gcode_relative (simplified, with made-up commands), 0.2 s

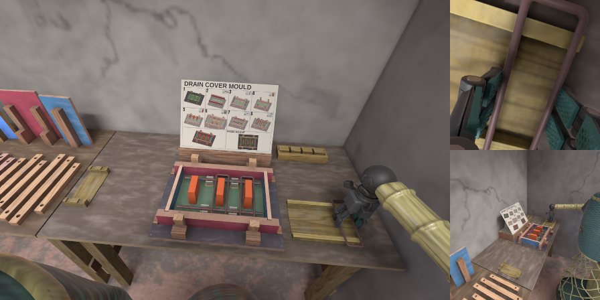R 354 -772 791, 0 1 -100, -31 -95 0, 59. Base. Camera 66 -222 1492, 72 -19 -67, -23 -97 3

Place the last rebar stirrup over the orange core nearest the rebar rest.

G91 G1 X-1.1 Y0.6 Z1.8 A0.0 B0.0 C0.0 S54.0
